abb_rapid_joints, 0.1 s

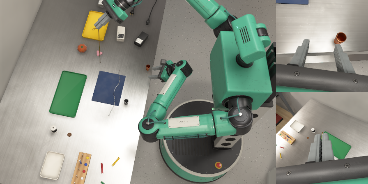R joints 119 30 -81 84 -91 65 28, 708 -63 520, 69 44 -58, 54 -84 0, 3. L joints 74 5 -98 124 -155 98 95, 427 -120 53, 68 -25 -69, -35 -94 0, 49. Torso joints 598. Camera 615 834 1686, -6 -45 -89, -100 -1 7
T_ROB_R: MoveAbsJ [118.8,30.4,-81.3,83.9,-91.1,65.3,27.9], vmax, fine, tool0;
T_ROB_R: g_MoveTo 2.5;
T_ROB_L: MoveAbsJ [73.6,4.5,-97.7,124.1,-154.6,98.5,95.1], vmax, fine, tool0;
T_ROB_L: g_MoveTo 48.8;
Set_torso [598.1];

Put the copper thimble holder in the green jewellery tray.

T_ROB_R: MoveAbsJ [118.7,30.4,-81.3,84.0,-91.1,65.2,28.0], vmax, fine, tool0;
T_ROB_R: g_MoveTo 6.0;
T_ROB_L: MoveAbsJ [75.8,2.4,-100.2,121.0,-153.9,90.8,92.7], vmax, fine, tool0;
T_ROB_L: g_MoveTo 45.8;
